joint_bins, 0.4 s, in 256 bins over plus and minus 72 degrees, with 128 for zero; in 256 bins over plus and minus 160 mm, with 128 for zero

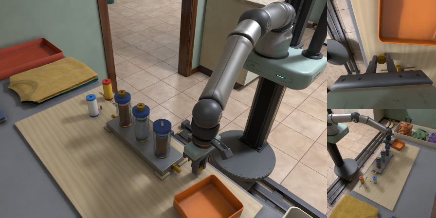R joints -10 72 9 45 -9 63 -71, 733 158 37, 0 0 -100, 100 -5 0, 25. Torso joints 580. Base. Camera 1178 445 688, -55 -55 -63, -72 69 1

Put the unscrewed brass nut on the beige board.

127 130 127 127 129 127 135 38 128 128 128 128
